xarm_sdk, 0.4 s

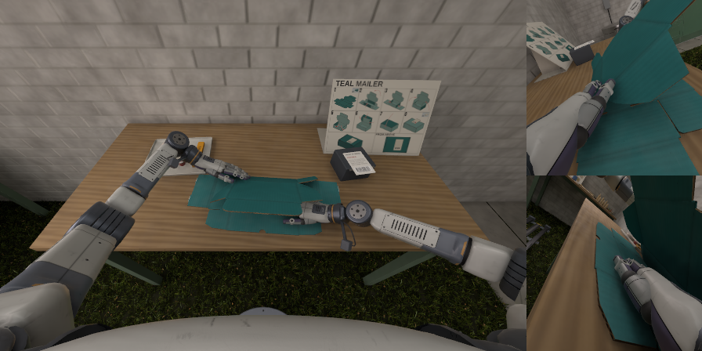R 438 -120 730, 14 35 -93, 29 88 38, 31, tips 56 104 74, 27 144 96, 4 155 101, -18 145 97, -40 123 86. L 552 158 786, -33 -19 -93, -10 98 -17, 32, tips 57 -104 73, 27 -147 90, 4 -155 100, -18 -145 97, -40 -123 85. Base. Head 0 50. Camera 122 0 1366, 65 0 -76, 0 -100 0
right.set_servo_cartesian([438.2, -119.8, 729.6, 157.8, 0.9, 161.1])
right.set_gripper_position(272)
right.move_thumb(55.9, 103.7, 74.2)
right.move_index(27.1, 144.2, 96.0)
right.move_middle(4.3, 154.6, 100.5)
right.move_ring(-17.5, 145.0, 97.2)
right.move_little(-40.1, 122.5, 85.7)
left.set_servo_cartesian([551.8, 158.0, 786.0, -169.7, -19.8, -177.9])
left.set_gripper_position(287)
left.move_thumb(57.3, -104.1, 73.0)
left.move_index(26.6, -147.5, 90.4)
left.move_middle(4.2, -155.5, 99.8)
left.move_ring(-17.5, -144.8, 97.4)
left.move_little(-39.6, -123.1, 84.9)
base.move(0.0, 0.0, 0.0)
head.move(0.0, 49.9)

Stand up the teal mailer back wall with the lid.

right.set_servo_cartesian([431.5, -125.8, 703.9, 164.1, 0.2, 163.5])
right.set_gripper_position(138)
right.move_thumb(55.7, 103.6, 73.9)
right.move_index(27.1, 126.7, 112.0)
right.move_middle(8.2, 134.3, 118.5)
right.move_ring(-15.6, 131.4, 109.9)
right.move_little(-40.0, 122.4, 85.7)
left.set_servo_cartesian([577.8, 151.5, 825.0, -172.3, -23.5, -175.7])
left.set_gripper_position(244)
left.move_thumb(54.5, -104.0, 75.2)
left.move_index(26.9, -141.0, 97.6)
left.move_middle(4.0, -151.8, 103.6)
left.move_ring(-17.6, -144.8, 97.3)
left.move_little(-40.1, -122.3, 85.3)
base.move(0.0, -0.1, 0.0)
